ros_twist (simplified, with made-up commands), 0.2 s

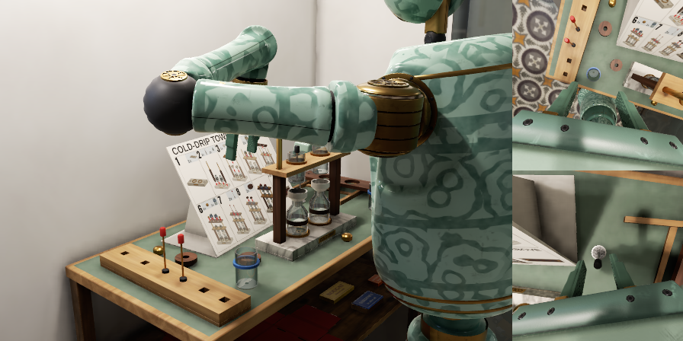R 592 -400 90, 17 4 -99, 26 -97 1, 40. L 419 136 306, 17 0 -99, 1 -100 0, 65. Base. Camera -215 984 564, 55 -79 -27, -82 -57 -2

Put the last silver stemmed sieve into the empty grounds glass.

right_twist: {linear: {x: 0.002, y: 0.000, z: 0.000}, angular: {x: 0.00, y: 0.00, z: 0.00}}
right_gripper: {position: 0.000}
left_twist: {linear: {x: 0.000, y: 0.000, z: 0.000}, angular: {x: 0.00, y: 0.00, z: 0.00}}
left_gripper: {position: 0.065}
cmd_vel: {linear: {x: 0.000, y: 0.000}, angular: {z: 0.00}}
